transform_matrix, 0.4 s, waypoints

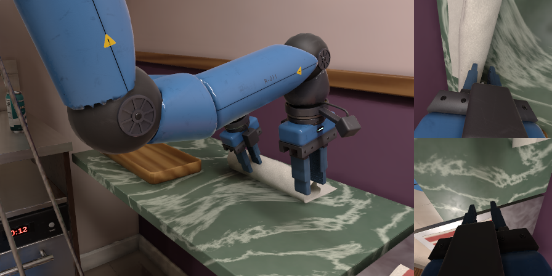R 524 -71 131, 19 5 -98, 93 29 20, 34. L 563 227 56, 42 13 -90, -86 -27 -44, 26. Base. Camera 136 -569 388, 34 90 -28, 94 -35 1
right matrix: -0.298 0.935 0.195 0.524 0.955 0.293 0.054 -0.071 -0.006 0.202 -0.979 0.131; gripper: 0.034
left matrix: 0.296 -0.858 0.419 0.563 -0.955 -0.267 0.127 0.227 0.003 -0.438 -0.899 0.056; gripper: 0.026
base: 0.000 0.000 0.000

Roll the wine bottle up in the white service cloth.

right matrix: -0.297 0.937 0.187 0.524 0.955 0.291 0.055 -0.071 -0.003 0.195 -0.981 0.131
left matrix: 0.295 -0.860 0.415 0.618 -0.955 -0.266 0.128 0.244 0.001 -0.434 -0.901 0.069
base: 0.001 0.000 -0.001
